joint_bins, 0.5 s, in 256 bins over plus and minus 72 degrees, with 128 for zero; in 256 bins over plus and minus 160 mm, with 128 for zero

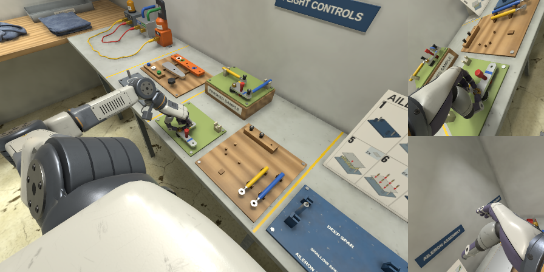R joints 32 54 23 137 28 -89 92, 478 -427 529, 94 20 -26, 29 -89 36, 96, tips 15 -12 123, 21 106 124, 4 106 125, -13 107 122, -28 104 102. L joints -39 58 35 100 93 -60 -52, 365 510 29, 0 0 -100, -82 57 -1, 7, tips 19 -31 107, 18 -61 108, 6 -45 70, -10 -42 62, -21 -41 56. Torso joints 766. Base. Head 49 50. Camera 100 58 605, 42 49 -77, 76 -65 0

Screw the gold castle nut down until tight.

128 128 127 128 128 128 128 255 128 128 128 128 128 128 128 128 128 128 128 128 128 128 128 128 128 128 128 128 128 128 0 125 124 127 129 132 126 128 128 128 128 128 128 128 128 128 128 128 128 128 128 128
